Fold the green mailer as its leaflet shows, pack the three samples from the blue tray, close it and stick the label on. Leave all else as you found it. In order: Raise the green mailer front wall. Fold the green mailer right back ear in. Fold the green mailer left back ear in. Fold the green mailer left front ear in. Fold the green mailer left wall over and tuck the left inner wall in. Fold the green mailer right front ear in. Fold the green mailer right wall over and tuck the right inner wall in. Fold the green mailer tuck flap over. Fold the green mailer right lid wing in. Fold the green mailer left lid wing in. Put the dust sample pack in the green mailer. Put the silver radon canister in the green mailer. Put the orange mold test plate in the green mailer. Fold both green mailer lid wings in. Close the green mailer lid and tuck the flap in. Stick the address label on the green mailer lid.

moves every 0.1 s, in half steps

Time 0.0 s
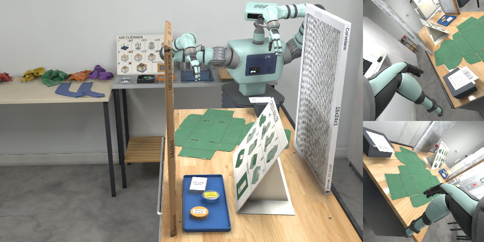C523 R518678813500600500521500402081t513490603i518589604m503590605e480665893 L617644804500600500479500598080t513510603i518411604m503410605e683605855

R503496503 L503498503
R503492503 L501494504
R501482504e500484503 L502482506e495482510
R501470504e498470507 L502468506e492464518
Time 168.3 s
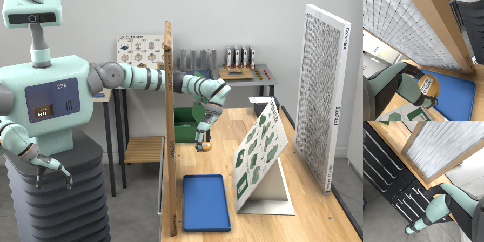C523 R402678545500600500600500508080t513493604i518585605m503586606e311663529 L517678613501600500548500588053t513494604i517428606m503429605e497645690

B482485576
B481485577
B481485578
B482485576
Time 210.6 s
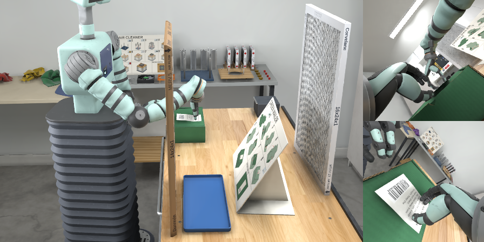C523 R515698727504600500504500600034t512516604i518563605m503563605e455675670 L480693727587550500450587500024t513479604i517442606m504442605e426701801

L504500502
hold
L501498501
Ri500501501
Rt502501501
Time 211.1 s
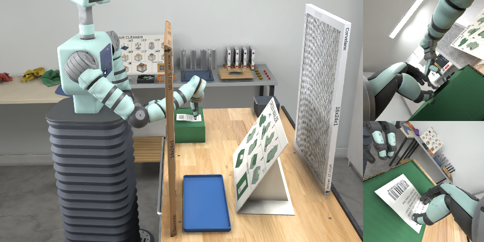C523 R515698727504600500504499600034t512516604i518563605m503563605e455675670 L481694727587550500450587500024t513479604i517442606m504442605e426701802

L496510501t500496500i500506500m500505500
L487534501500500503500
L489550502500500506500t500496500i500507500m500505500
L499554501t499497500m500505500
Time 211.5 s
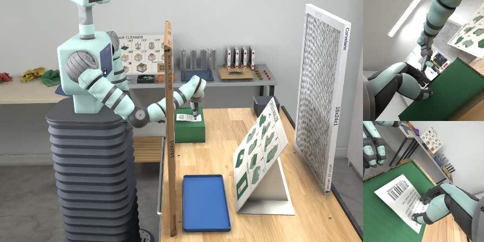C523 R515698727504600500504500600034t512516605i518562606m503563605e455675670 L479702727586552500448586499014t513475604i517449606m504447605e423701802

R490512501i500502500 L508546500500500503500t499497500
R473512500 L517528501500500503500t500496500
R460512501t504502500 L517512501t500498500i500503499
R455512500t506501500i501501500 Lt501494498i500505498m500502499
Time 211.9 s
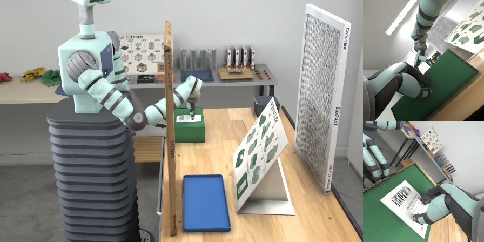C523 R509698728504600500504500600034t509517605i517563606m503563605e452677668 L482708727585553500447585499007t513472604i517452605m504452605e423701802

R453512499i502501500 Lt500499500i501500500m500499500
R455512500t507500500 Li500498501
R455512500t507499500 Li500497501m500498501
R456512499t508499500i501500500e471524491
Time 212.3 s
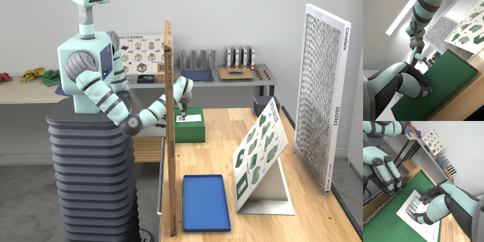C523 R500699727504600500504500600033t512518604i518563605m503563605e447680664 L482708727585553500447585499006t513471604i518452605m504452605e423701802

R459512499t507498500e472522493 Lm500497501
R463510501e475518493 Li500498500
R473494497500506503500t505492500i501506500m500506500 L491490508501506504500t500506500i500492500m500491501
R484462491500518503500t504484500i500514500m500513500 L473474524501514513500t500511500i500485500m499484501e504498547
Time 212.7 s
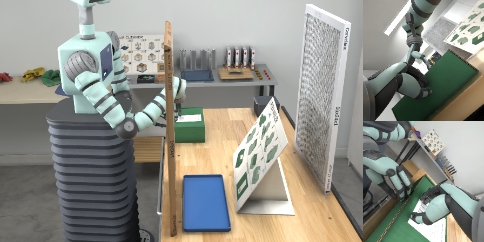C523 R494697727503600500508500600041t518513604i519566605m503566605e443683662 L480707728583555498445583502015t513474604i518447605m504446605e423701803

R489438478500528503500t498486500i500513500m500513500 L473460542502516517500t500516500i500483500m500482500e509492570
R485436462500530503500t495492500i499507500m500507500 L491452559503518519500t500514500m500488500e517486582
R482442449500530503500t495498500i499501500 L505448568502518517500e522478588
R481446445501530504500 L510448569502516517500t500504500m500499500e523472586
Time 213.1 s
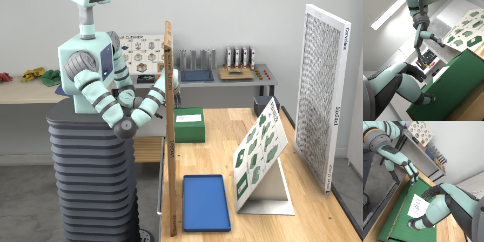C523 R491684717502600500531500595061t514503604i518576605m503576605e443679652 L479697741574567487434575511044t513489604i518432605m503432606e426698821

R485454450501526504500 L511452560502514514500
R488464460500518503500 L507464547501510510500
R490476474501512501500 L503476530502506506500
L501488513501502501500
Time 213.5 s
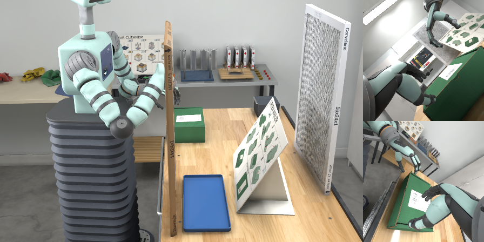C523 R489678710500600501543499590061t513503604i518576605m503576605e441674643 L480690750567572483430569517045t513490604i518432605m503432606e429693834

hold
hold
hold
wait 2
L494496500
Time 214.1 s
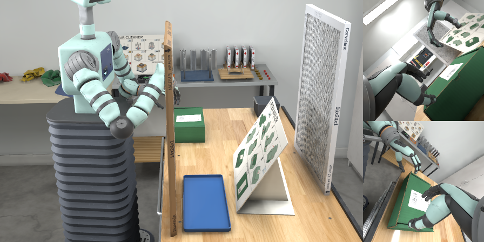C523 R489678710500600501543500590061t513503604i518576605m503576605e441674643 L480690750568572483430570517045t513490604i518432605m503432606e429693834

hold
hold
hold
B496500500
B484500500
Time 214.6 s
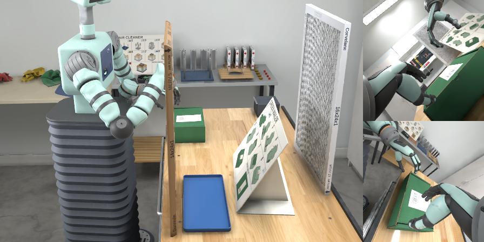C523 R489678710500600501543500590061t513503604i518576605m503576605e440674643 L480691750567572483430569517045t513490604i518432605m503432606e428693834

B468500500
R483492502499500499500 L483494502 B457500500
B453500500
B457500500
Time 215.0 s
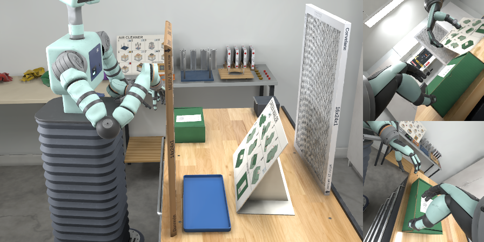C523 R471678712500600500543500590061t513503604i518576605m503576605e423674644 L462690752568572483430570517045t513490604i518432605m503432606e411693836

B469500500
R520504498 B486500500
hold
hold
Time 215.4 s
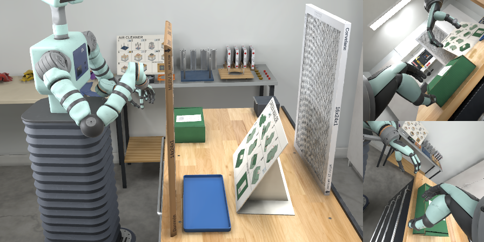C523 R462677713500600500543500590061t513503604i518576605m503576605e416674646 L453690753568571483431570517045t513490604i518432605m503432606e404693836

hold
hold
hold
hold
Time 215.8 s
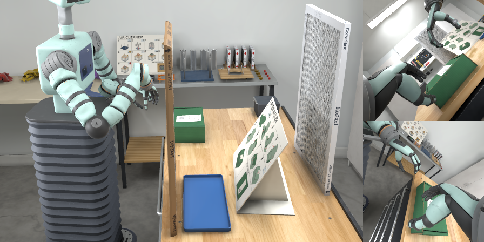C523 R464678712500600500543500590061t513503604i518576605m503576605e416674645 L454690752568572483430570517045t513490604i518432605m503432606e403693837

hold
hold
hold
hold
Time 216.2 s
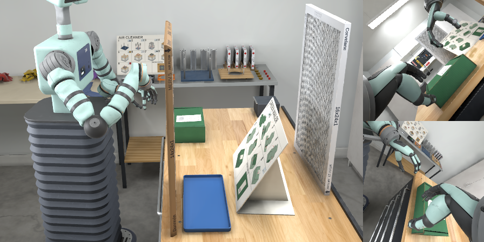C523 R464678713500600500543500590061t513503604i518576605m503576605e416674645 L454691752568572483430570517045t513490604i518432605m503432606e403693837

hold
hold
hold
hold
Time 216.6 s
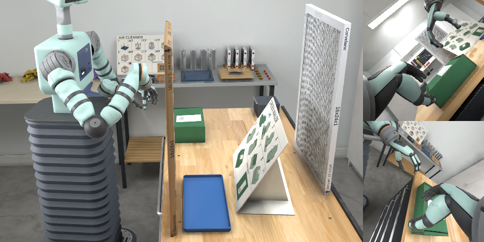C523 R463678713500600500543500590061t513503604i518576605m503576605e416674645 L454690752568572483430570517045t513490604i518432605m503432606e403693837

hold
hold
hold
hold
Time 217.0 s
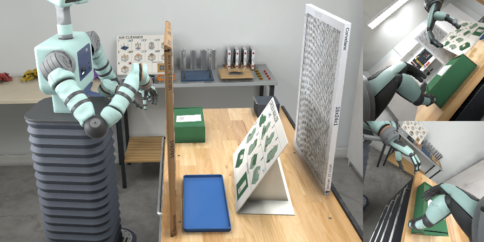C523 R464678712500600500543500590061t513503604i518576605m503576605e416674645 L455691752567572483430570517045t513490604i518432605m503432606e403693837

hold
hold
hold
hold
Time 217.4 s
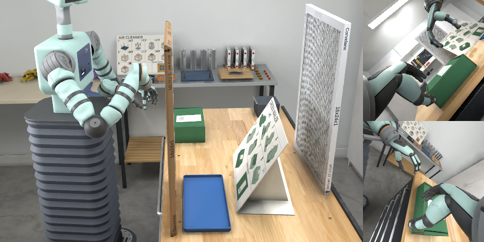C523 R464678712500600500543500590061t513503604i518576605m503576605e416674645 L454690752568572483430570517045t513490604i518432605m503432606e403693837

hold
hold
hold
hold
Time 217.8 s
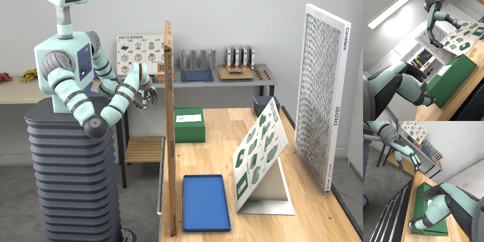C523 R464678713500600500543500590061t513503604i518576605m503576605e416674645 L454690752568572483430570517045t513490604i518432605m503432606e403693837

hold
hold
hold
hold
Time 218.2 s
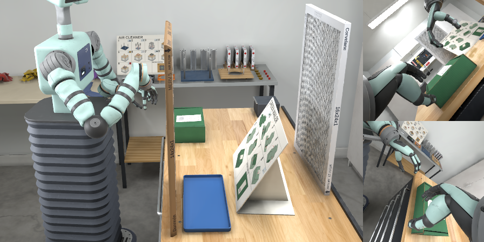C523 R464678713500600500543500590061t513503604i518576605m503576605e416674645 L454690752568572483430570517045t513490604i518432605m503432606e403693837

done
